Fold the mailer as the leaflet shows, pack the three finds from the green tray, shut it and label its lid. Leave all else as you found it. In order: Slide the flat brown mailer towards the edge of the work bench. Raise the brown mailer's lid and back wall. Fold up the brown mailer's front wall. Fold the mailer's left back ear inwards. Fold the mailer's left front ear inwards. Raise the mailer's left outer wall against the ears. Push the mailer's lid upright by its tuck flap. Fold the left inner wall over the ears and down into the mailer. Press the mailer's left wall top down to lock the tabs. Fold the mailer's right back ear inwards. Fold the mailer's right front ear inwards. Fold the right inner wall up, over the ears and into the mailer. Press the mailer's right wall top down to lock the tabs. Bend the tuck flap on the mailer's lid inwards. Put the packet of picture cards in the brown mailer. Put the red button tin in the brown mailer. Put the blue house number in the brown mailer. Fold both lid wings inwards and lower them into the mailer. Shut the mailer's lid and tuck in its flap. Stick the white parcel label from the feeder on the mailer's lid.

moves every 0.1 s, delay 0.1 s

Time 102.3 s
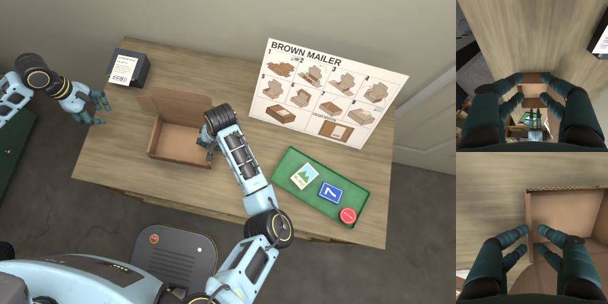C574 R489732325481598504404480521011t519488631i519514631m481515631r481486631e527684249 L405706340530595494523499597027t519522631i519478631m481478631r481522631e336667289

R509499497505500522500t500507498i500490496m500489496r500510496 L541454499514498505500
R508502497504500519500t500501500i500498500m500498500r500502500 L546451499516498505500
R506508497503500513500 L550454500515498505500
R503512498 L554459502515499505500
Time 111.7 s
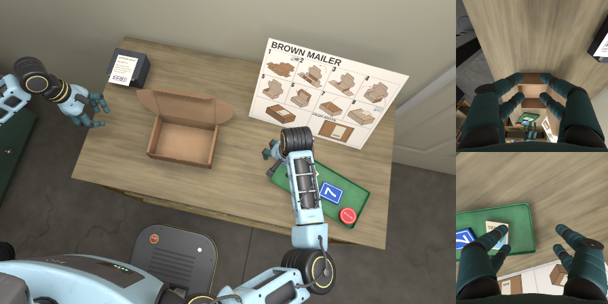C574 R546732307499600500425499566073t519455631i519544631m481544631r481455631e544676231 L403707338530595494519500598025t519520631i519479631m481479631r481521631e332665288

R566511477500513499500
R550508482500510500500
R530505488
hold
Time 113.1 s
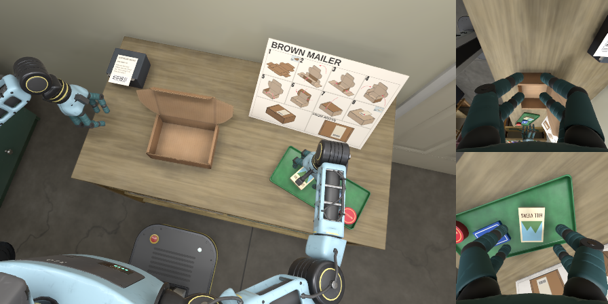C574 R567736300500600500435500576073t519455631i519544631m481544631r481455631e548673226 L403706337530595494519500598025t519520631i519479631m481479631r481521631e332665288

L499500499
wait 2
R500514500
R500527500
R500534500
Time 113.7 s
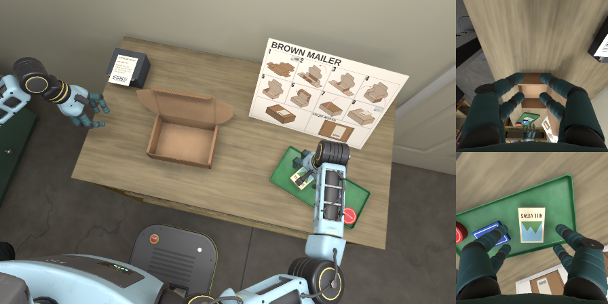C574 R567738300500600500435500576073t519455631i519544631m481544631r481455631e547673226 L403706337530595494519500598025t519520631i519479631m481479631r481521631e332665287

R500531499
R500526499
R500521499
R499515499
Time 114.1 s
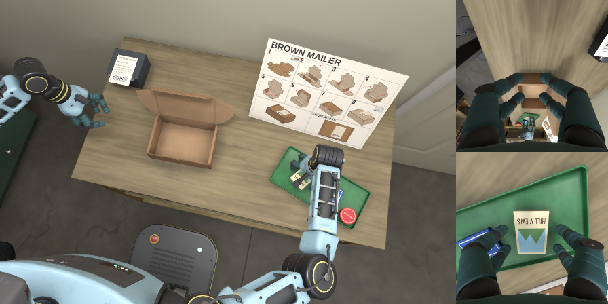C574 R567748300500600500435500576073t519455631i519544631m481544631r481455631e544677229 L403707337530595494519500598025t519520631i519479631m481479631r481521631e332665287

hold
hold
Rt500506500i500495500m500494500r500505500
Rt500512500i500489500m500488500r500511500
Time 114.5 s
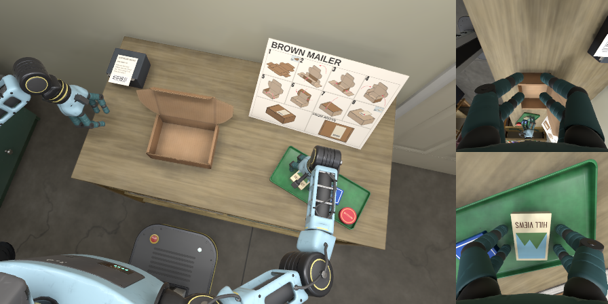C574 R567751300500600500435500576073t519456631i519544631m481544631r481456631e544678229 L403707337530595494519500598025t519520631i519479631m481479631r481521631e332665287

Rt500512500i500489500m500488500r500511500
Rt500502500i500498500m500498500r500502500
Rt500504499i500493499m500493499r500507499
Rt500509499i500486498m500486498r500514498
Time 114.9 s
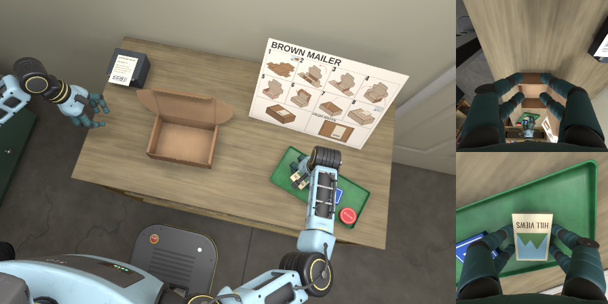C574 R567751300500600500435500576053t519466631i519535631m481534631r481465631e544678229 L403707337530595494519500598025t519520631i519479631m481479631r481521631e332665287

Rt500515497i500478495m500478495r500521495
Ri500480496m500480496r500520496
hold
Rt500512498
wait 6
R500498499
R500494499
R500489499
R499480499
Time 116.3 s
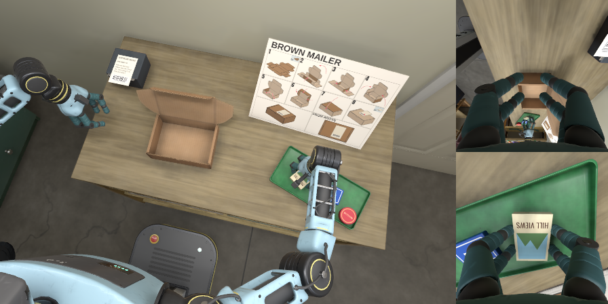C574 R567750300500600500435500576051t519467631i519534631m481533631r481467631e544678229 L403707337530595494519500598025t519520631i519479631m481479631r481521631e332665287

R499472499
R500463499e510485494
R499460499
R500468498
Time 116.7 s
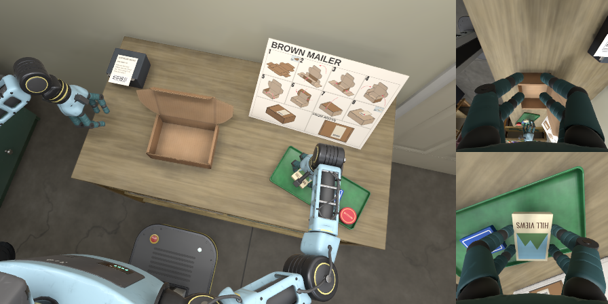C574 R567741300500600500435500576051t519467631i519534631m481533631r481467631e547674227 L403707337530595494519500598025t519520631i519479631m481479631r481521631e332665287

R499481498
hold
hold
hold
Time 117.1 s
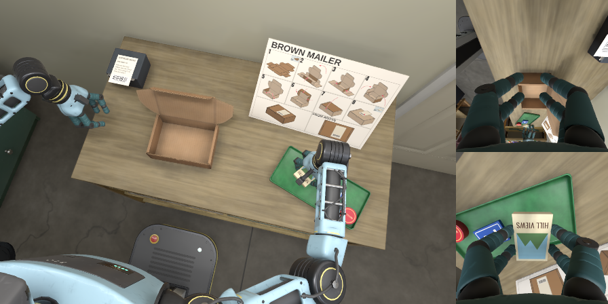C574 R567735300500600500435500576051t519467631i519534631m481533631r481467631e548672226 L403707337530595494519500598025t519520631i519479631m481479631r481521631e332665287

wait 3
R500498499
hold
hold
R478496506500495500500
R457492513500490500500
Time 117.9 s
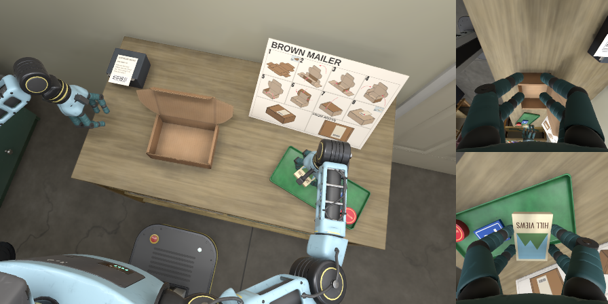C574 R567735300500600500435500576051t519467631i519534631m481533631r481467631e548672226 L403707337530595494519500598025t519520631i519479631m481479631r481521631e332665287

R438490519500486500500
R431488521500485500500
R429489522500484500500
R429488522500484500500
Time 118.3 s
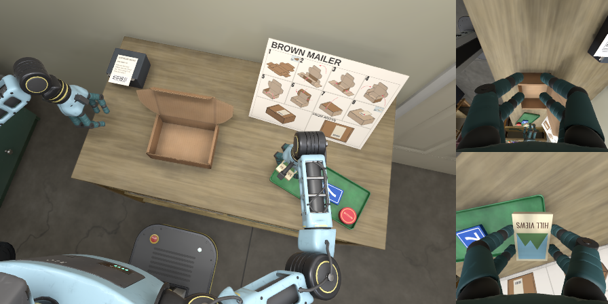C574 R549732306500600500425500566051t519467631i519534631m481533631r481467631e546674229 L403707337530595494519500598025t519520631i519479631m481479631r481521631e332665288

R429489521500484501500
R429489521500484501500
R429491520501485501500
R428493519501485500500
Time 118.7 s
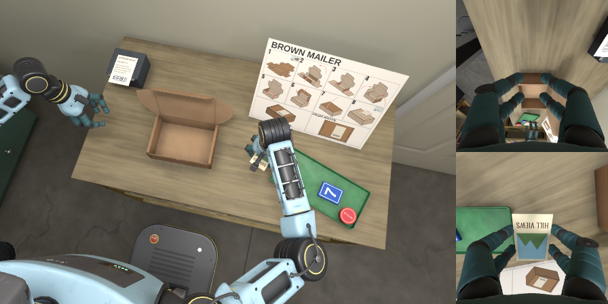C574 R524729315500600500413500550051t519467631i519534631m481533631r481467631e539678239 L403707337530595494519500598025t519520631i519479631m481479631r481521631e332665288

R428495517500486500500
R427496516500487500500
R427498515500487501500
R427498515501487501500
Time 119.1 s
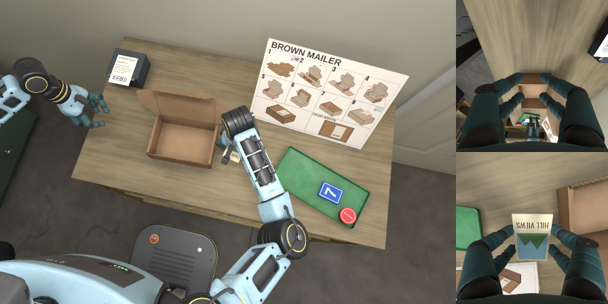C574 R501728320501600500407501537051t519467631i519534631m481533631r481467631e530681250 L403707337530595494519500598025t519520631i519479631m481479631r481521631e332665287

R427499514501487501500
R428499514501488500500
R431500513500489500500
R436501514500490500500
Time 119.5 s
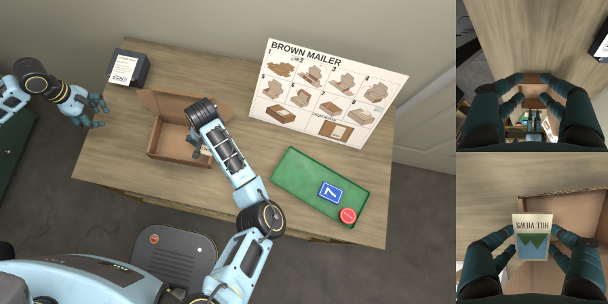C574 R479728325500600500403500524051t519467631i519534631m481533631r481467631e517681259 L403707337530595494519500598025t519520631i519479631m481479631r481521631e332665287

R446503513500492501500
R458507513
R474518509
R487529505
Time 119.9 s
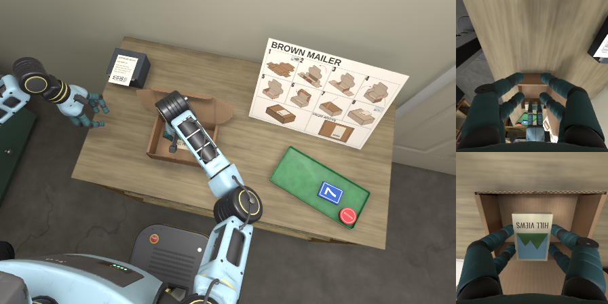C574 R463730330500600499401500517051t519467631i519534631m481533631r481467631e505680266 L403707337530595494519500598025t519520631i519479631m481479631r481521631e332665287

R496538500501499500500
R500541499
R501537498
R501532498
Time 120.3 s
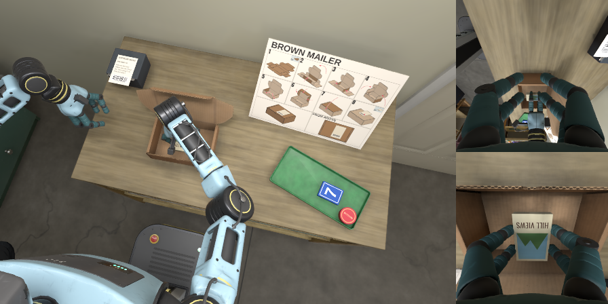C574 R462742331500600500401500516051t519467631i519534631m481533631r481467631e501683265 L403707337530595494519500598025t519520631i519479631m481479631r481521631e332665287

R501526498
R501520498
R501513498
Rt500509498i500485497m500485497r500514497
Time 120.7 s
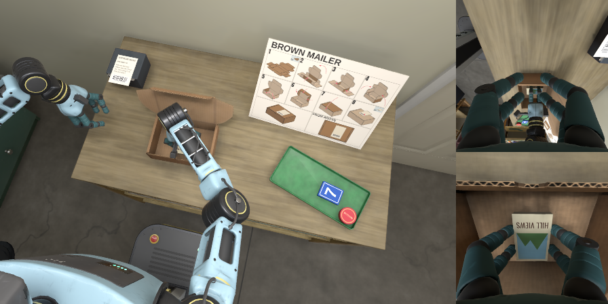C574 R462750330500600500401500516051t519467631i519534631m481533631r481467631e499684264 L403707337530595494519500598025t519520631i519479631m481479631r481521631e332665287

Rt500503499i500495499m500495499r500505499
Rt500499500i500501500m500501500r500499500
Rt500497500i500503500m500503500r500497500
Rt500496500i500504500m500504500r500496500
Rt500497500
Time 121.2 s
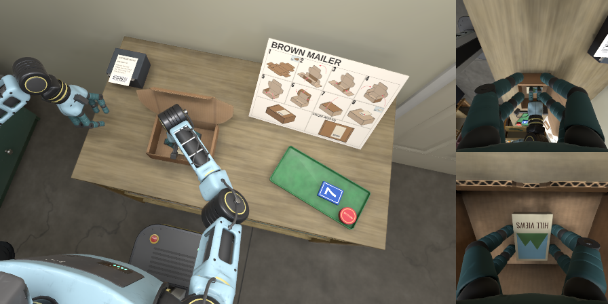C574 R462751330500600500401500516056t519465630i519536631m481536631r481464631e499685264 L403707337530595494519500598025t519520631i519479631m481479631r481521631e332665287

Ri500502500
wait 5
R502500499
hold
hold
hold
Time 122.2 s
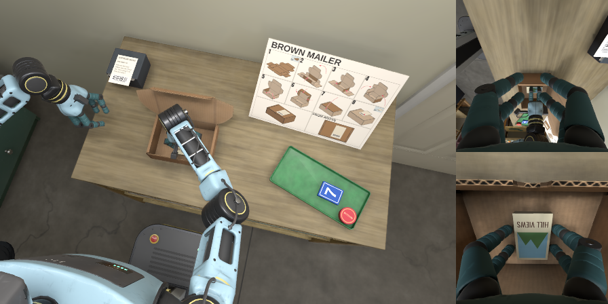C574 R463751331500600500401500516060t519463630i519538631m481538631r481462631e499685264 L403707337530595494519500598025t519520631i519479631m481479631r481521631e332665287

R501484498
R501470498
R501457499
R502453498500501500500t500501500i500499500m500499500r500501500e512487507
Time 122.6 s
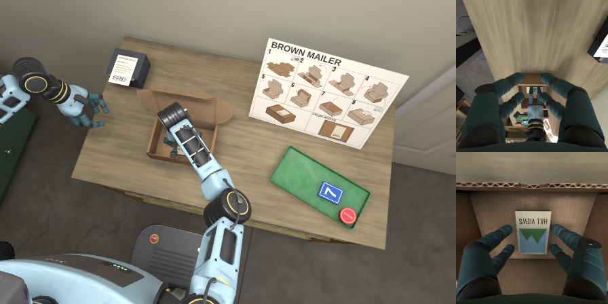C574 R463744331500600500401500517060t519463630i519538631m481538631r481462631e501683264 L403707337530595494519500598025t519520631i519479631m481479631r481521631e332665287

R508451497500503500500t500505500i500493500m500493500r500507500
R518452495500506500500t500501500i500499500m500499500r500501500
R536465490499512500500t500500501i500499500m500499500r500501500
R553479486499518500500
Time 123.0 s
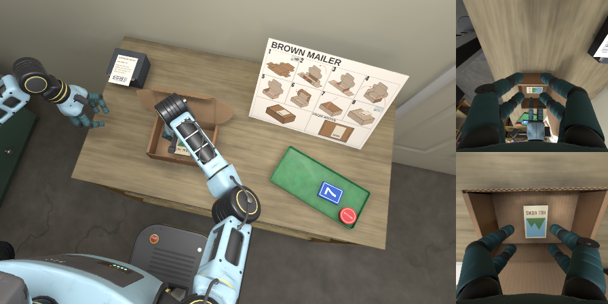C574 R467729330500600501402500522055t519464631i519536631m481535631r481465631e508680264 L403707337530595494519500598025t519520631i519479631m481479631r481521631e332665287

R565492483499522500500
R570497481500524500500
R571499481500524500500
R571499481500524500500
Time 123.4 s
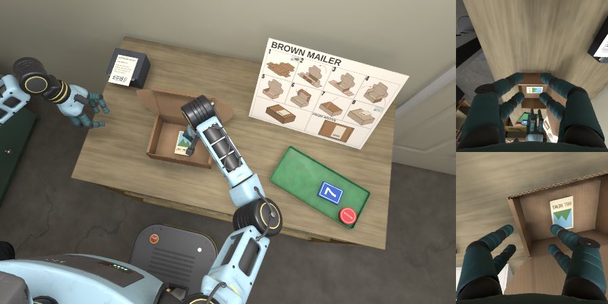C574 R488727324500600501411500545056t519464631i519536631m481535631r481464631e522682256 L403707337530595494519500598025t519520631i519479631m481479631r481521631e332665287

R571500481500524500500
R572500481499524500500
R571501479499525500500
R569501477499525499500
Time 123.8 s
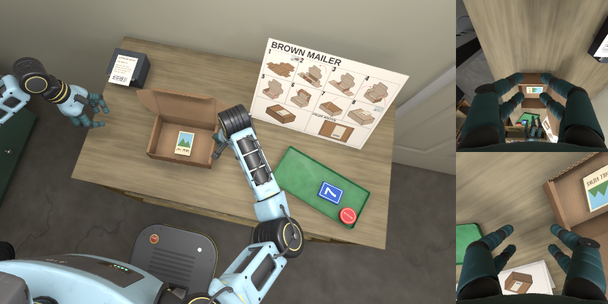C574 R510727318499600500426499567056t519464631i519536631m481535631r481464631e533682245 L403707337530595494519500598025t519520631i519479631m481479631r481521631e332665287

R564502473500525499500
R560503470500525499500
R557504467500525499500
R556505466500525499500
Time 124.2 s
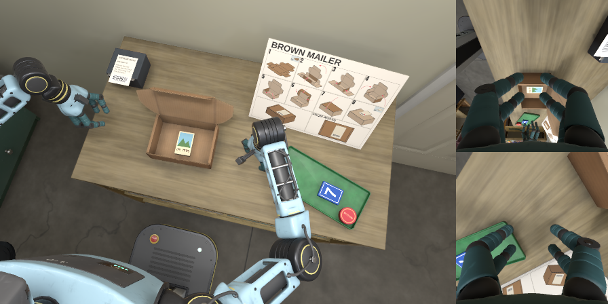C574 R528728311500600500444499583056t519464631i519536631m481535631r481464631e539680237 L403707337530595494519500598025t519520631i519479631m481479631r481521631e332665287

R555505465500525500500
R555505465500525500500
R554505465500525500500e517483467
R555505465499525499500
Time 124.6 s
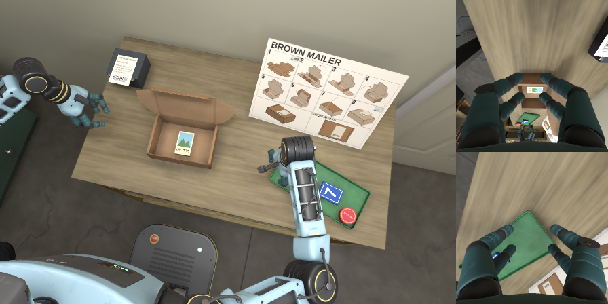C574 R547730299499600501472499596056t519464631i519536631m481535631r481464631e547676222 L403707337530595494519500598025t519520631i519479631m481479631r481521631e332665287

R555505465499526499500
R555505465499526499500
R554505465500525500500
R554505465500525500500
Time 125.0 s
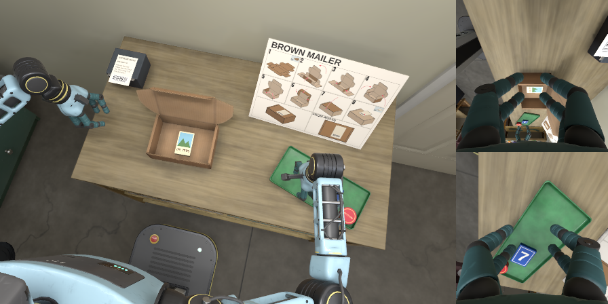C574 R563732290500600500497500600056t519464631i519536631m481535631r481464631e550672215 L403707337530595494519500598025t519520631i519479631m481479631r481521631e332665287

R554505465500525499500
R555504465500526499500
R555504465500526499500
R554505465500525499500
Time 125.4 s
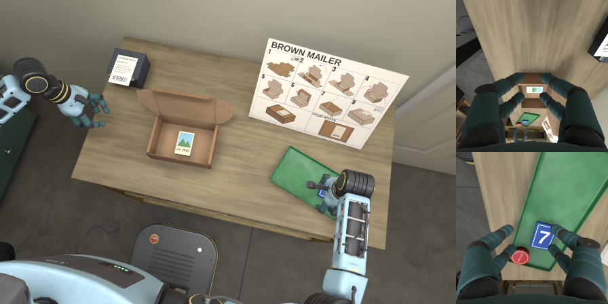C574 R582734278499600500528500596056t519464631i519536631m481535631r481464631e553666208 L403707337530595494519500598025t519520631i519479631m481479631r481521631e332665287

R554505464500525499500
R551505466500524499500
R536503475499518499500
R520501485
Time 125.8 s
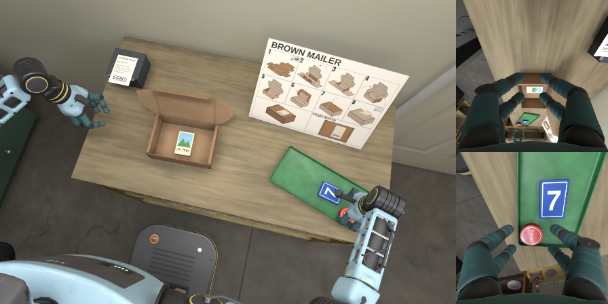C574 R599736267500600500552500586056t519464631i519536631m481535631r481464631e553665207 L404706337530595494519500598025t519520631i519479631m481479631r481521631e332665287

hold
hold
hold
hold
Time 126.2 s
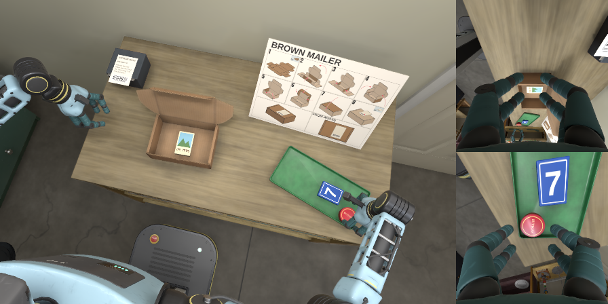C574 R601736266500600500555500584056t519464631i519536631m481535631r481464631e553665208 L403707337530595494519500598025t519520631i519479631m481479631r481521631e332665288

hold
hold
R498499500
R497499500
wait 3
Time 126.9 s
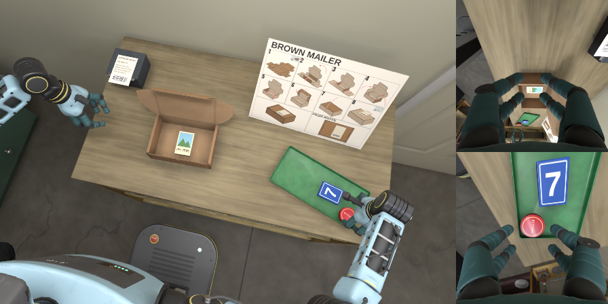C574 R600736266500600500555500584056t519464631i519536631m481535631r481464631e553665208 L404707337530595494519500598025t519520631i519479631m481479631r481521631e332665288

R499510500
R500520501
R500525502
R500523502
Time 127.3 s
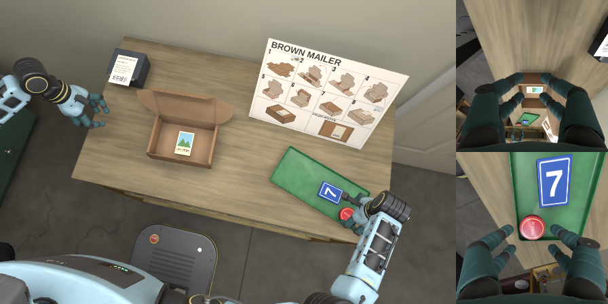C574 R601739266500600500555500584056t519464631i519536631m481535631r481464631e552667209 L403706337530595494519500598025t519520631i519479631m481479631r481521631e332665288

R499520501
R499518500
R499513500
R500507501
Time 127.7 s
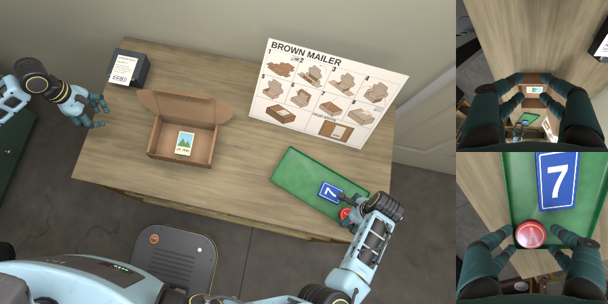C574 R601747267500600500555500584056t519464631i519536631m481535631r481464631e550672213 L404706337530595494519500598025t519520631i519479631m481479631r481521631e332665287

R502503505
R506501509
R508500513
R508500515
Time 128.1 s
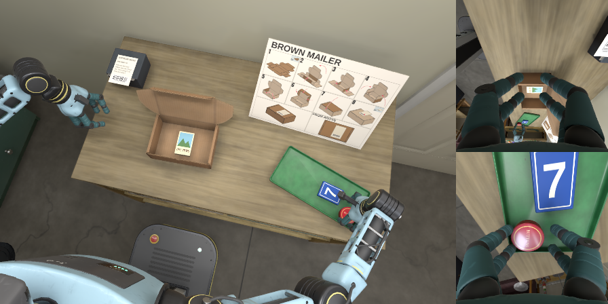C574 R603748269500600500555500584056t519464631i519536631m481535631r481464631e549673218 L403706337530595494519500598025t519520631i519479631m481479631r481521631e332665288

R506499511
R503499506
hold
hold
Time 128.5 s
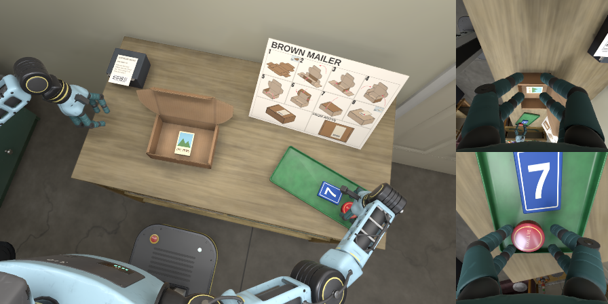C574 R604748272500600499555500584056t519464631i519536631m481535631r481464631e548673223 L404707337530595494519500598025t519520631i519479631m481479631r481521631e332665287

hold
hold
R498501497
R497502495
R497505495
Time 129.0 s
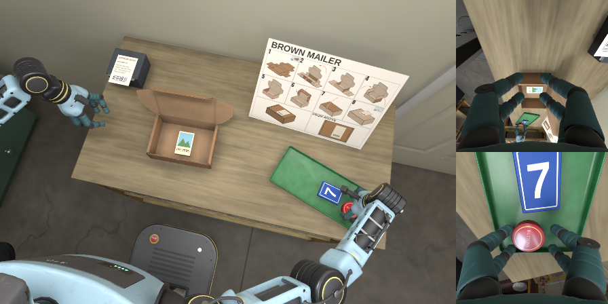C574 R604748272500600499555500584056t519464631i519536631m481535631r481464631e548673223 L403707337530595494519500598025t519520631i519479631m481479631r481521631e332665287

R497506496
hold
R498503498
hold
